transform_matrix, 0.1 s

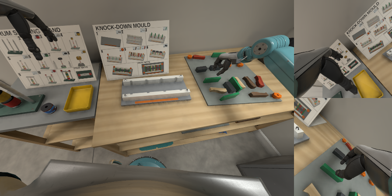R 643 -365 913, 1 0 -100, 98 21 1, 13, tips 15 27 125, 16 66 126, 6 43 74. L 466 366 1121, 0 0 -100, -97 -25 0, 96, tips 15 12 123, 21 -106 124, 4 -106 125. Base. Camera 164 7 1292, 57 4 -82, 7 -100 0
right matrix: -0.210 0.978 0.008 0.643 0.978 0.210 -0.004 -0.365 -0.006 0.006 -1.000 0.913; gripper: 0.013; thumb: 0.015 0.027 0.125; index: 0.016 0.066 0.126; middle: 0.006 0.043 0.074
left matrix: 0.250 -0.968 -0.001 0.466 -0.968 -0.250 -0.002 0.366 0.002 0.001 -1.000 1.121; gripper: 0.096; thumb: 0.015 0.012 0.123; index: 0.021 -0.106 0.124; middle: 0.004 -0.106 0.125
base: 0.000 0.000 0.000

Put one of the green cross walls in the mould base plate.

right matrix: -0.208 0.978 0.006 0.643 0.978 0.208 -0.006 -0.366 -0.007 0.005 -1.000 0.913; gripper: 0.012; thumb: 0.015 0.027 0.124; middle: 0.007 0.043 0.074
left matrix: 0.250 -0.968 0.001 0.466 -0.968 -0.250 -0.001 0.365 0.001 -0.001 -1.000 1.121
base: 0.000 0.008 -0.015
